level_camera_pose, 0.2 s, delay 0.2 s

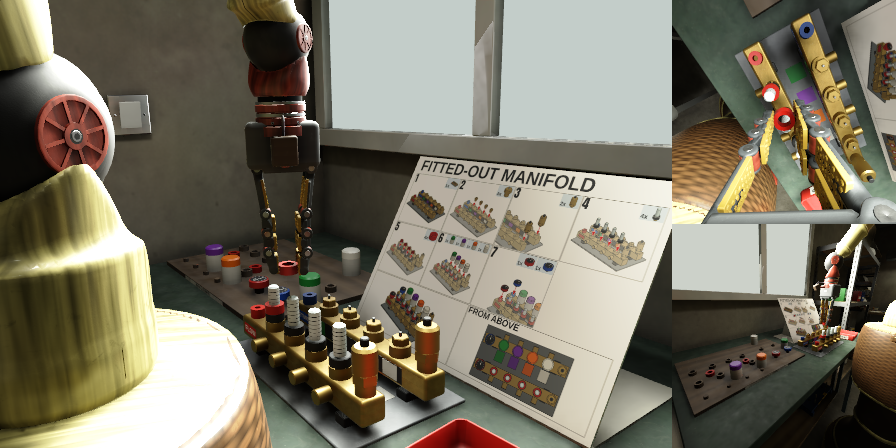R -71 205 704, 0 100 0, 99 0 16, 24. Base. Camera 1215, -1 22 97, 100 3 0
R482551426500600500599500516024 B500500500

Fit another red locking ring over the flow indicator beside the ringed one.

R484556419500600500599500517021
